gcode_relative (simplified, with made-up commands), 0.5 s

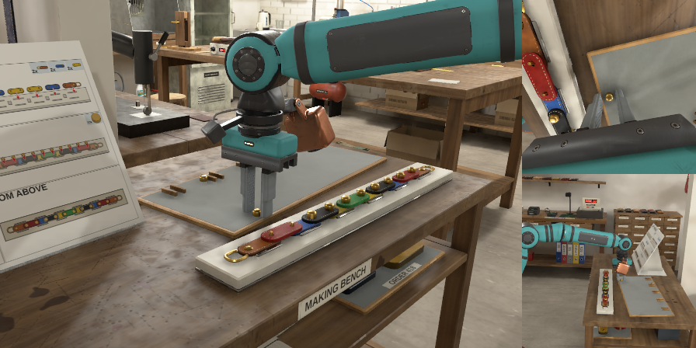R 819 12 25, 0 0 -100, 97 -22 0, 25. Camera 512 704 333, 38 -87 -32, -91 -41 2

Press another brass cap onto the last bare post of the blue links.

G91 G1 X-0.3 Y0.5 Z8.2 A0.0 B0.0 C0.0 S0.0
